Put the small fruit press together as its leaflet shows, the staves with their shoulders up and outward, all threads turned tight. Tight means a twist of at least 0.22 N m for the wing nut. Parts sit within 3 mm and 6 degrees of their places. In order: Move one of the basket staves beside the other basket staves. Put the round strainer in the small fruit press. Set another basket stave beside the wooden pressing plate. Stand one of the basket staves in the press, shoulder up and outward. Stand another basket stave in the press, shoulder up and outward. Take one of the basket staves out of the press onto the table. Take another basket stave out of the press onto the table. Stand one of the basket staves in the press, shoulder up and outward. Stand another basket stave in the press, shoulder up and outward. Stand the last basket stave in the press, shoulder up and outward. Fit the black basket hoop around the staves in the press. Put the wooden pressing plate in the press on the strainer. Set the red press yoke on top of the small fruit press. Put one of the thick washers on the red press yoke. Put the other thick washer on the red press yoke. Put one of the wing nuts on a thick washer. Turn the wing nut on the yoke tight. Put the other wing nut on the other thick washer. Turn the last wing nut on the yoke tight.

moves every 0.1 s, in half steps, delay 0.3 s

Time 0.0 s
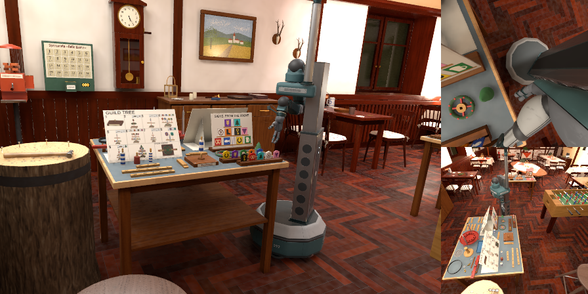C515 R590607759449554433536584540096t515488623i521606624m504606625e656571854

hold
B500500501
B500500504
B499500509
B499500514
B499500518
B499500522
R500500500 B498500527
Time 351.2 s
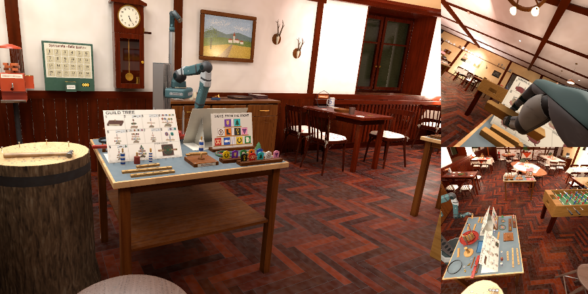C515 R503608871562567459532431436003t517533624i516556626m507545563e474507894

hold
R498520496t500513496
R495542494500502500500
R494558492500502500500
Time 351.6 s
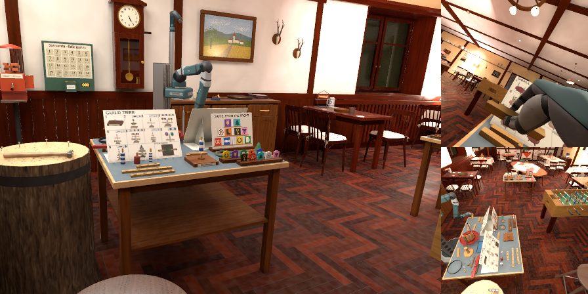C515 R503608871562567459532431436003t517533624i516556626m507545563e474507894

R496562491500502500500
R496552493
R496540497
R497532499
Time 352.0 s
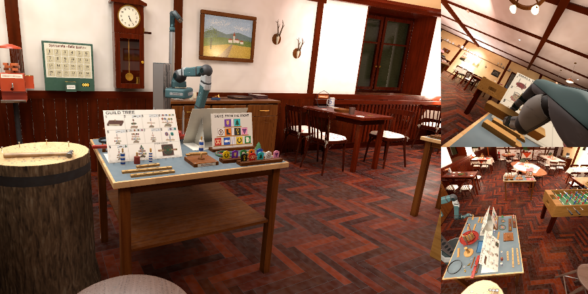C515 R503617870562567458532431435003t516533624i516556626m507545563e474519891

R497530499
R497528499500500500500
R499524498
R500514500501500502500
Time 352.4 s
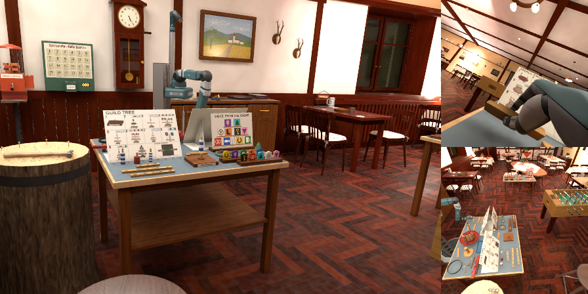C515 R502626869561567458531430435003t516533624i516556626m507545563e474527891

hold
hold
Rt500510497i502489496
Rt500503499i501496499
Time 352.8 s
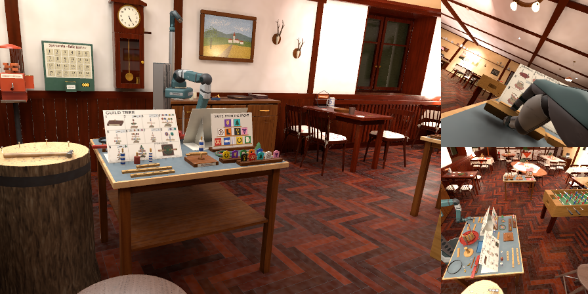C515 R502630869561567458531431435003t516533624i516556626m507545563e474530891

Rt500499500i500501500
Rt500497500i499503500
Rt500495500i499505500
Rt500491500i499512499m500501503
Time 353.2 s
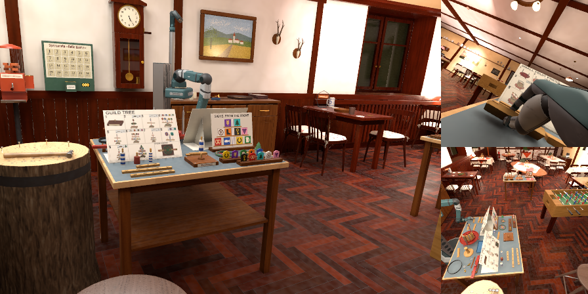C515 R502630869561567458531431435004t516532624i516557626m507545563e474530891

Rt499494500i499510499m500499504
Rt499499500i499506500m500499508
Ri500501500
Rt499502500m499501504
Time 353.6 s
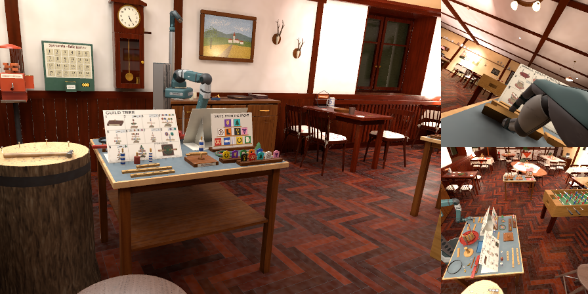C515 R502630869561567458531431435014t516525625i515564626m507545564e474530891

Rm499500502
Rm500500502
Rm500500502
Rm500500502
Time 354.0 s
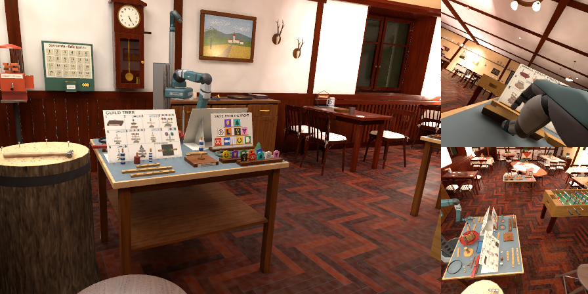C515 R502630869561567458531431435015t515526624i515568626m506544571e474530891

Rm500500502
R498500501
R487494509
R476488519500502500500
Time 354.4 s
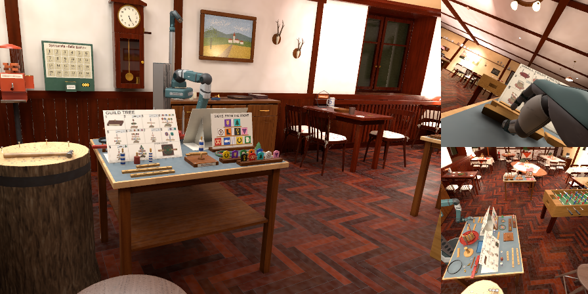C515 R502630869561567458531431435014t515527624i515568625m506544573e474530891

R472478520
R476470519500502500500t500499500
R487460511505500506500
R500454504511498513500
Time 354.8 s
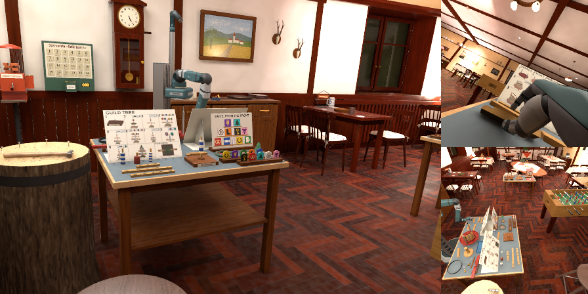C515 R499628872560567457531431435014t515527624i515568625m506543574e474529890

R511470499516498519500
R518494496520496523500t500499500i500501500
R521504494523496524500
R522504496524496526500
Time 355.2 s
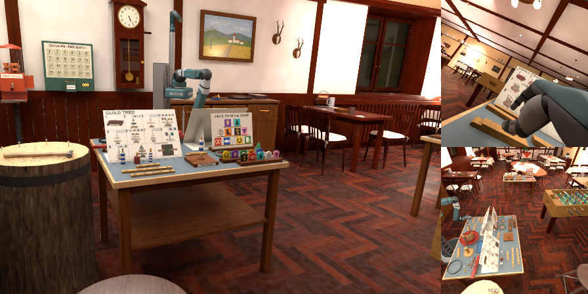C515 R496620874556573461535436431015t515526624i515568625m506544574e473514891

R522504496524494526500
R524506495524494526500t501499500i500501500
R523506493524494526500
R523504493524494526500i500501500
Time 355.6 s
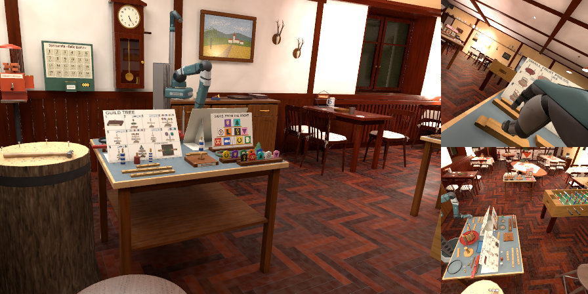C515 R501622873542588476548456424016t515525624i515569625m506544574e472500895

R522504496524494526500t500499500
R522506496522494527500i500501500
R518506496517494521500
R512502496512496514500
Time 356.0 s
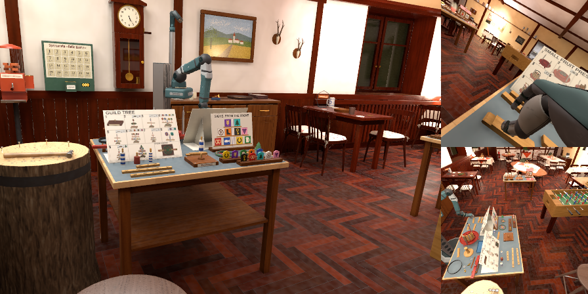C515 R505623873525597493557480420017t515524624i515570626m506544574e471490900

R508500498509498509500
R504502500505500506500
R502502499504500503500
R502500499
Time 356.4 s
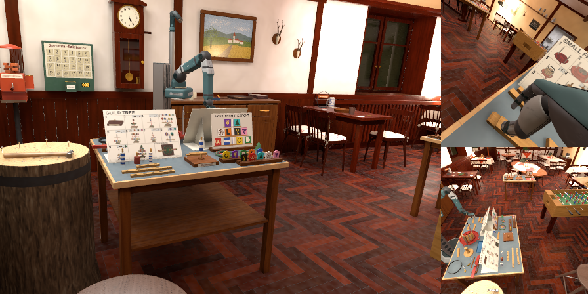C515 R508625873511599505562497421018t515524624i516570626m506544574e470487902

hold
hold
hold
R497518504502502499500
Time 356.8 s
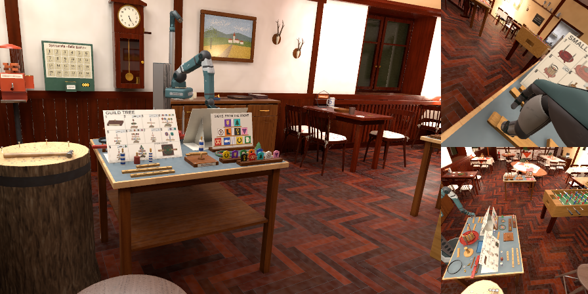C515 R508625873509599507562500421018t515524624i516570626m506544574e470487902

R495536509503504496500
R496542511503506496500
R495536509503506496500
R498522505
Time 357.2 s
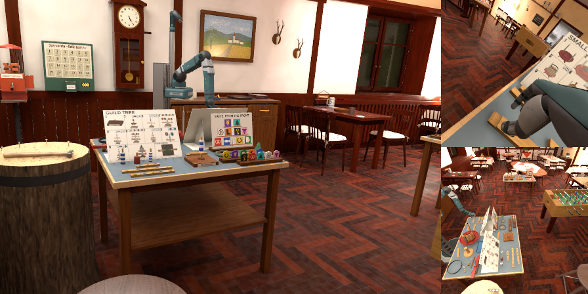C515 R508627873509599507561500421018t515524624i516570626m506544574e472490901

hold
hold
Rt500505500i500495500
hold
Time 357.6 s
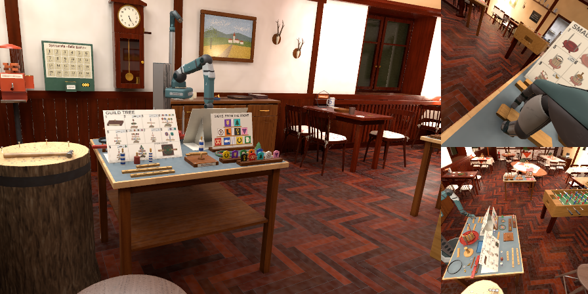C515 R508633875512599509558500419019t515523624i516570626m506544574e473495899

Rt500505500i500495500
Rt500505500i500494500
Rt500502500i500499500
Rt500502499i500498499m500500499
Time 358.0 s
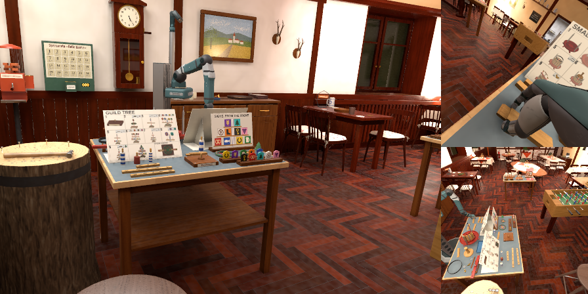C515 R508633875512599509558500419013t515526625i516567626m506544574e473494899

R498500501i500498499m500500498
R497492499
R496482497m500500498
R494466496
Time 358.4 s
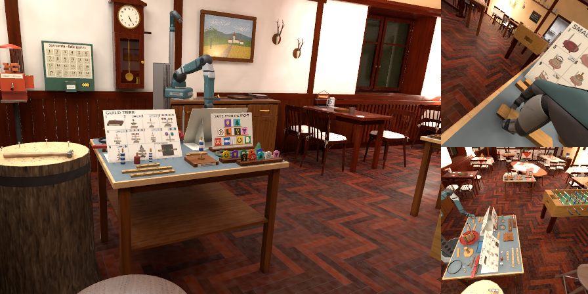C515 R508633875512599509558500419012t515527625i515566626m506544574e473494899

R492454493498500501500
R486448489497500504500
R478448486498500505500
R472450480498500505500
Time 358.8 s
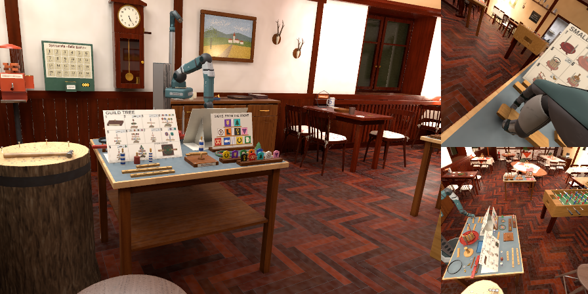C515 R507628874512599508558500419013t515527624i515565625m506544572e470488901

R467454478496500506500
R463460474495500507500
R460468473495500507500
R465478475496500506500
